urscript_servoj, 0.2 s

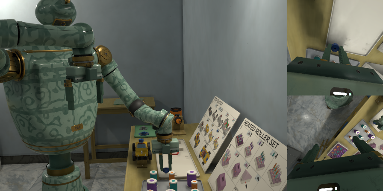R joints 118 38 -101 116 -104 104 -137, 388 -139 386, 0 0 -100, 0 100 0, 110. L joints 27 24 -34 89 71 -117 21, 443 219 44, 2 0 -100, 75 66 1, 24. Torso joints 407. Base. Camera 1130 -748 569, -62 76 -17, 78 63 -4
servoj([2.0529, 0.6612, -1.7586, 2.0259, -1.8138, 1.8076, -2.3853]) # right
rq_move(0) # right
servoj([0.4748, 0.4139, -0.5943, 1.5524, 1.2310, -2.0402, 0.3607]) # left
rq_move(199) # left
set_torso([0.407])
set_base([0.000, 0.000, 0.0000])

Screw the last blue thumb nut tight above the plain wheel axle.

servoj([2.0530, 0.6609, -1.7584, 2.0264, -1.8139, 1.8076, -2.3844]) # right
servoj([0.4748, 0.4659, -0.5683, 1.7177, 1.4140, -2.2441, 0.5649]) # left
rq_move(213) # left
set_base([0.000, 0.000, 0.0005])
